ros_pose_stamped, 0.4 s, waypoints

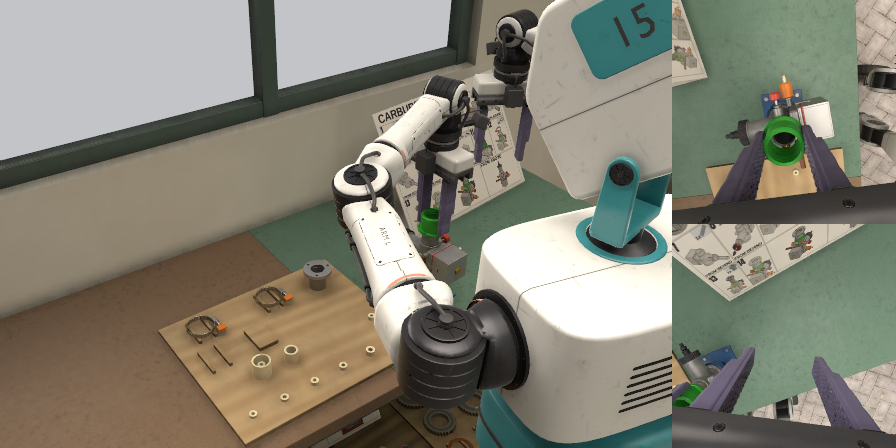R 622 -211 249, 0 0 -100, -28 -96 0, 74. L 544 -28 176, 0 0 -100, -97 -25 0, 45. Base. Camera -437 557 914, 78 -30 -55, -36 -93 1
right_pose: {position: {x: 0.6219, y: -0.2109, z: 0.2486}, orientation: {x: 0.990, y: -0.143, z: 0.002, w: 0.001}}
right_gripper: {position: 0.0741}
left_pose: {position: {x: 0.5438, y: -0.0278, z: 0.1756}, orientation: {x: 0.791, y: -0.612, z: 0.000, w: 0.002}}
left_gripper: {position: 0.0455}
base: {forward: 0.0000, left: 0.0000, turn_left: 0.000}

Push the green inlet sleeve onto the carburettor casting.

right_pose: {position: {x: 0.6215, y: -0.2110, z: 0.2490}, orientation: {x: 0.990, y: -0.142, z: 0.002, w: 0.001}}
left_pose: {position: {x: 0.5456, y: -0.0270, z: 0.1663}, orientation: {x: 0.791, y: -0.612, z: 0.000, w: 0.001}}
left_gripper: {position: 0.0387}
base: {forward: 0.0001, left: -0.0001, turn_left: 0.000}
